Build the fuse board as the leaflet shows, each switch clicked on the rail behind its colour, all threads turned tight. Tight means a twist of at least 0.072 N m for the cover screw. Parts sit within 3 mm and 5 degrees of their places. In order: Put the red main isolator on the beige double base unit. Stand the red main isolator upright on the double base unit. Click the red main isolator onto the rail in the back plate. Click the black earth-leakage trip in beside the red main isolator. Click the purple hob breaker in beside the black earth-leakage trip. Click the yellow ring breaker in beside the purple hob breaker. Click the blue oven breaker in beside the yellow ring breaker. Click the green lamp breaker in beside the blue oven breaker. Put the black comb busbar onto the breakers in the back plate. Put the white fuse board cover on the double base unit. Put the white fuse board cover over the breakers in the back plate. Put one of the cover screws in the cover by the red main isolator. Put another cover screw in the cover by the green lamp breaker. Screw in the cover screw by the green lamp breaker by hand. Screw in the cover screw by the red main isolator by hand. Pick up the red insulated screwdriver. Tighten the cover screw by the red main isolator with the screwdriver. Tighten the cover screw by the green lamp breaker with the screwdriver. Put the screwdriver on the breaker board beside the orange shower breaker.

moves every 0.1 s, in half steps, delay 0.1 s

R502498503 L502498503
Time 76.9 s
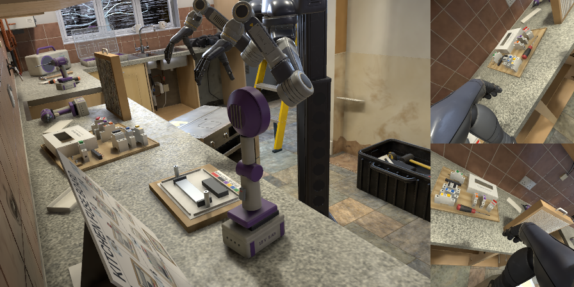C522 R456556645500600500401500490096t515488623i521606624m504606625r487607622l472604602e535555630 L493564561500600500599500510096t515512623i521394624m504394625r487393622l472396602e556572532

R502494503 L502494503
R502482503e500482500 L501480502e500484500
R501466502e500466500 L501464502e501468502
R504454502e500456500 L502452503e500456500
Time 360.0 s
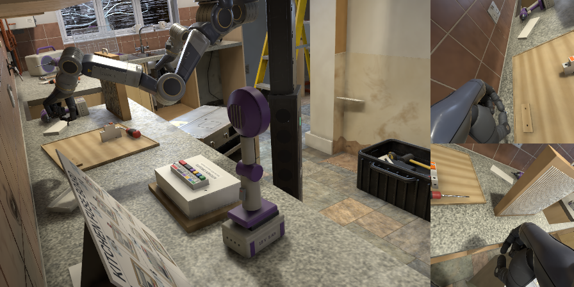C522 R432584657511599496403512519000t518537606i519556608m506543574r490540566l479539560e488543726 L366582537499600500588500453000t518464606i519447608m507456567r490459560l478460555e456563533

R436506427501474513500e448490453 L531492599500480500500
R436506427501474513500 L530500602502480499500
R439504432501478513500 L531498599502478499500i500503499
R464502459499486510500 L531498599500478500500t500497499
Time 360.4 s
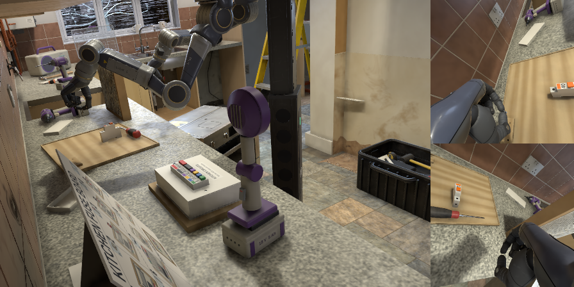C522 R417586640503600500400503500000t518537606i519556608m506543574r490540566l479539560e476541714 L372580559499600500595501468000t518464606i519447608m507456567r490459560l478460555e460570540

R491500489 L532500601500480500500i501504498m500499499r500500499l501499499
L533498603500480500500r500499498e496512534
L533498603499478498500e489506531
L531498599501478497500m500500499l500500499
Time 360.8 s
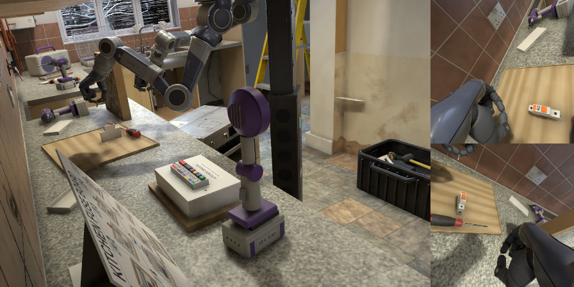C522 R414586637500600500400500496000t518537606i519556608m506543574r490540566l479539560e473541711 L378580578499600500598501481000t518464606i519447608m507456566r490458559l479459554e461575548

L528500591502480499500
L517500556500488500500
hold
L503498501
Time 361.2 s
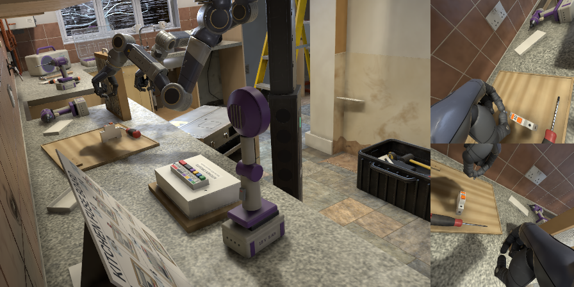C522 R414586637500600500400500496000t518537606i519556608m506543574r490540566l479539560e473541711 L383580596500600499600500496000t518464606i519447608m507456565r490458558l478459553e458576556

Li500503498
Lt500498499m500500501r500500501l500500501
Lm500500502
R500500504 Lr500501502
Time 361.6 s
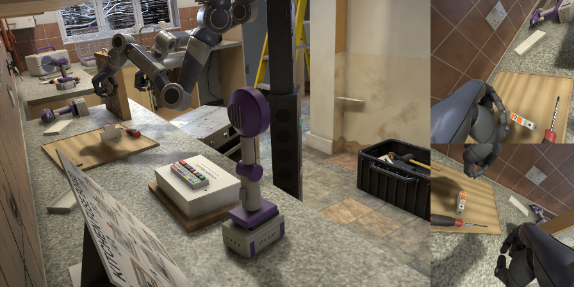C522 R414586637500600500400500496000t518537606i519556608m506543574r490540566l479539560e473541711 L383580596500600500600500495000t518464606i519447608m507456566r490458558l478459553e458576556

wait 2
R503498501
hold
L504500502
B499501502
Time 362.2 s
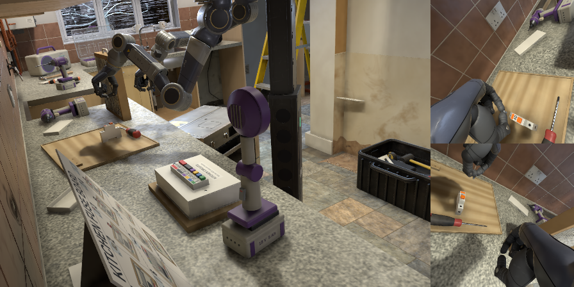C522 R414586638500600500400500496000t518537606i519556608m506543574r490540566l479539560e473541711 L383580596500600500600500495000t518464606i519447608m507456567r490459560l478459554e458576556

B497504509
B494507520
B491511532
B488515542
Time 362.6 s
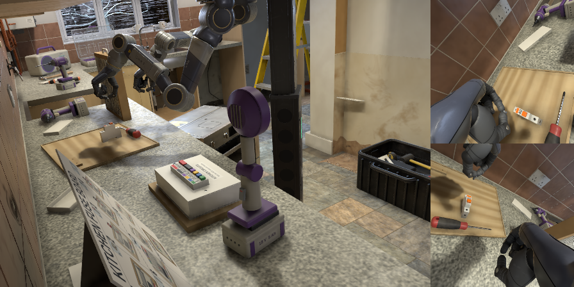C522 R414586631500600500400500492000t518537606i519556608m506543574r490540566l479539560e471541707 L385580588500600499600500499000t518464606i519447608m507456567r490459560l478459554e461576552

B485518551
B483520559
L503498498 B481522566
B479524571
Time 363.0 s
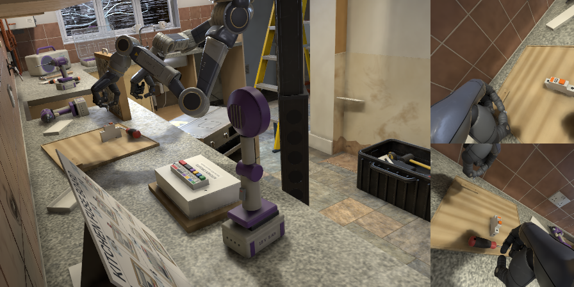C522 R417586604500600500403500478000t518537606i519556608m506543574r490540566l479539560e462541687 L394580558500600500599500514000t518464606i519447608m507456567r490459560l478459554e475576532

B478525574
B478526576
B477526577
B477526576
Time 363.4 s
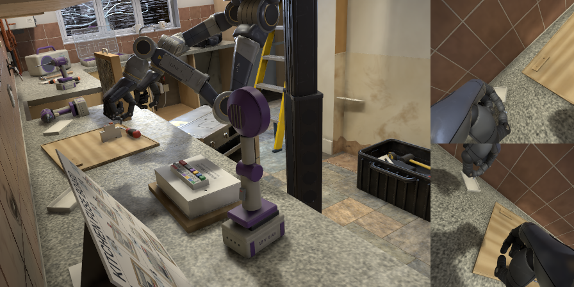C522 R431586560500600500412500453000t518537606i519556608m506543574r490540566l479539560e453541656 L420580509500600500592500538000t518464606i519447608m507456567r490459560l478459554e502576508

R502498503500500500500 B479525573
B480523568
B481521563
B484519556
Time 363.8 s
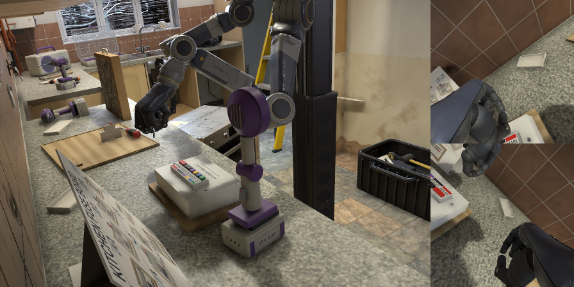C522 R452586525500600500424500435000t518537606i519556608m506543574r490540566l479539560e453541623 L453580474500600500582500558000t518464606i519447608m507456567r490459560l478459554e533576490

B487516547
B489513537
B492509527
B496505517
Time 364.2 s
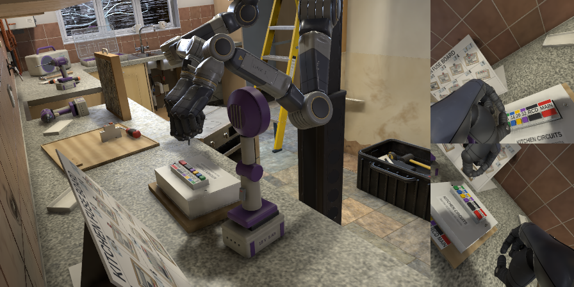C522 R468586507500600500433500425000t518537606i519556608m506543574r490540566l479539560e456541603 L476580456500600500573500568000t518464606i519447608m507456567r490459560l478459554e556576482

hold
hold
hold
hold
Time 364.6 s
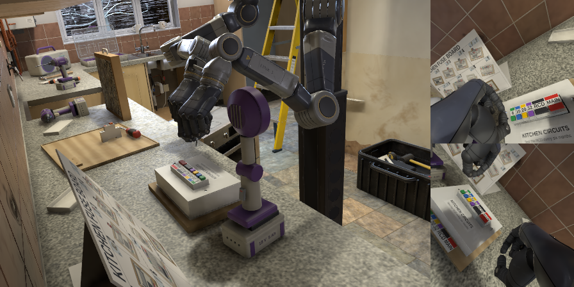C522 R470586505500600500435500424000t518537606i519556608m506543574r490540566l479539560e457541599 L479580455500600500572500570000t518464606i519447608m507456567r490459560l478459554e560576481

hold
hold
hold
hold
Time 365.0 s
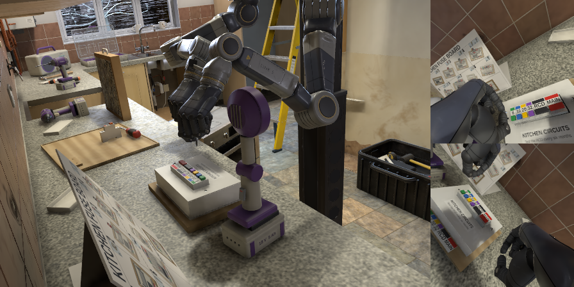C522 R470586505500600500435500424000t518537606i519556608m506543574r490540566l479539560e457541599 L479580454500600500572500570000t518464606i519447608m507456567r490459560l478459554e560576482

R500502500 L502502499
R504514483 L505520478
R509530466 L511540455
R512536459 L514550444
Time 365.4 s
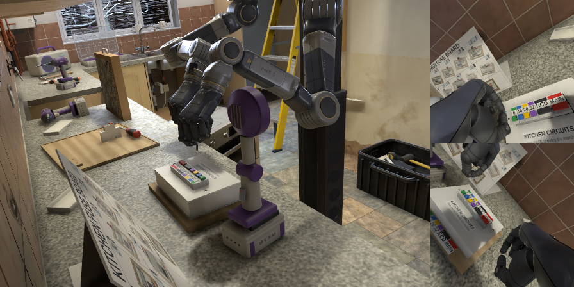C522 R470587504500600500435500424000t518537606i519556608m506543574r490540566l479539560e458542597 L479582452500600500572500570000t518464606i519447608m507456567r490459560l478459554e561576482

R511536457 L512550445
R509536459 L508548461
R508532464e516504466 L506546480498498501500
R504518481 L503544493
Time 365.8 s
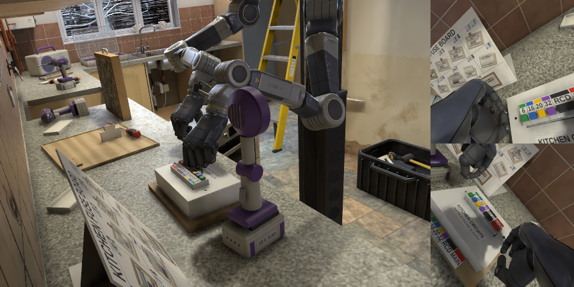C522 R472597492500600501435501424000t518537606i519556608m506543574r490540566l479539560e462545588 L482595440500600500572500570000t518464606i519447608m507456567r490459560l478459554e565578484

L501540502
L500522504
L502506503
R501500502
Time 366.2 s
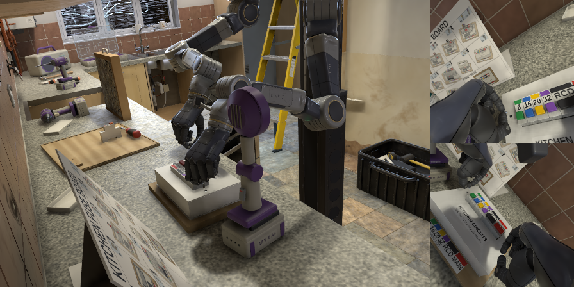C522 R473598491500600500435500424000t518537606i519556608m506543574r490540566l479539560e463545586 L482602439500600500571500570000t518464606i519447608m507456567r490459560l478459554e567580487

R501500502
hold
hold
L502496503
R501496502
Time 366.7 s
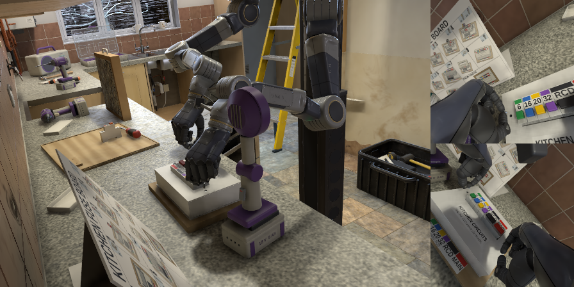C522 R473598491500600500435500424000t518537606i519556608m506543574r490540566l479539560e463545586 L482602439500600500571500570000t518464606i519447608m507456567r490459560l478459554e567580488

hold
hold
hold
L503502508
L504506514
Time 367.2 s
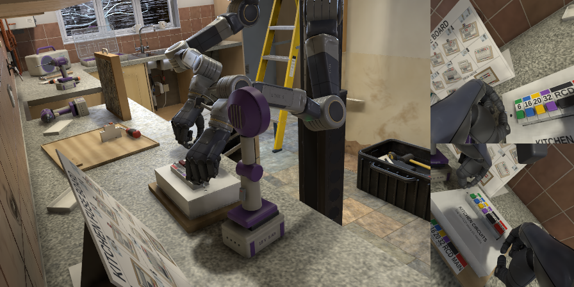C522 R473598490500600500435500424000t518537606i519556608m506543574r490540566l479539560e463545585 L482602439500600500571500570000t518464606i519447608m507456567r490459560l478459554e567581488

L505506511
L503504508
R502500503 L500502504
hold
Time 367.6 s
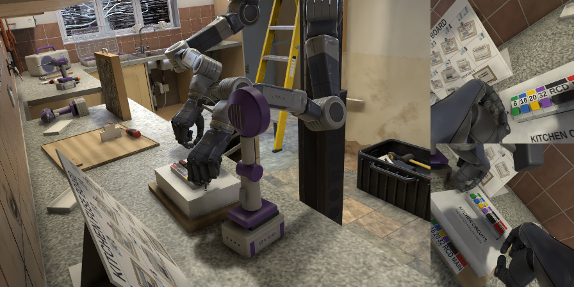C522 R473598490500600500435500424000t518537606i519556608m506543574r490540566l479539560e463545585 L483603441500600500571500570000t518464606i519447608m507456567r490459560l478459554e568582489

L501500502
hold
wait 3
L502500503
L502502503
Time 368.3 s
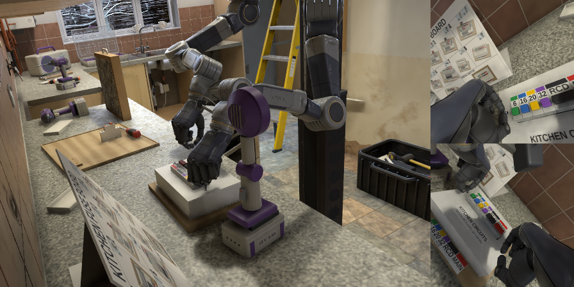C522 R473598490500600500435500424000t518537606i519556608m506543574r490540566l479539560e463545586 L483604441500600500571500570000t518464606i519447608m507456567r490459560l478459554e568582490

L501502502
L499502503
hold
L502500503
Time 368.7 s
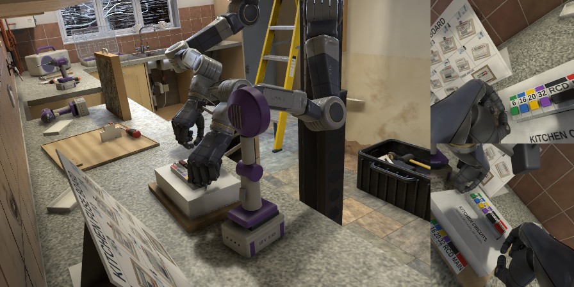C522 R473598490500600500435500424000t518537606i519556608m506543574r490540566l479539560e463545586 L483604441500600500571500570000t518464606i519447608m507456567r490459560l478459554e568582490

L502500503
hold
L501500502
hold
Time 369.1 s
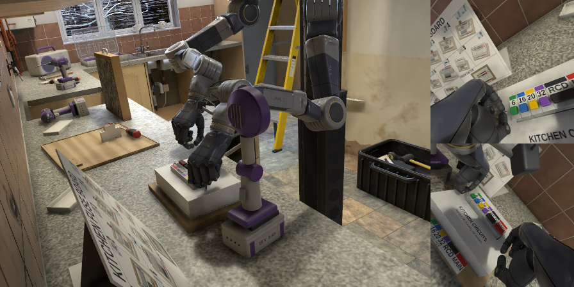C522 R473598490500600500435500424000t518537606i519556608m506543574r490540566l479539560e463545586 L483605441500600500571500570000t518464606i519447608m507456567r490459560l478459554e568582490

L502500503
L502500503
L501500502
hold
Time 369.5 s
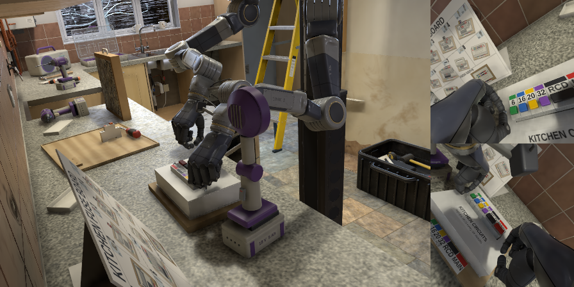C522 R473598490500600500435500424000t518537606i519556608m506543574r490540566l479539560e463545586 L483605441500600500571500570000t518464606i519447608m507456567r490459560l478459554e568582490

hold
L501500502
L500500500
L499502498
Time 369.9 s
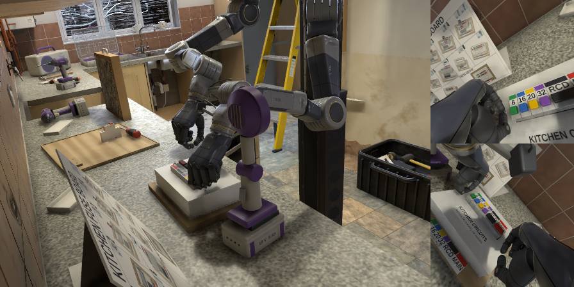C522 R473598490500600500435500424000t518537606i519556608m506543574r490540566l479539560e463545586 L483605441500600500571500570000t518464606i519447608m507456567r490459560l478459554e568582490

L499502498
L500504500
L501504502i500502499l501500501
Lt500499500i500501499l500500501
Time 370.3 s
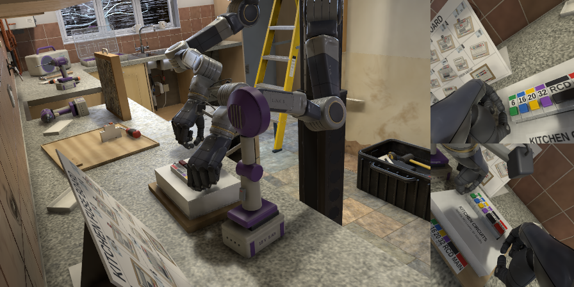C522 R473598491500600500435500424000t518537606i519556608m506543574r490540566l479539560e463545586 L482607440500600500571500570000t518464606i519447608m507456567r490459560l478459554e568582490

Lt500501500i500499500l500500499
L501500502t500503500i500498500l500500499
Lt500505502i499496500
Lt500506501i499492500m500500501r500500501l500500501
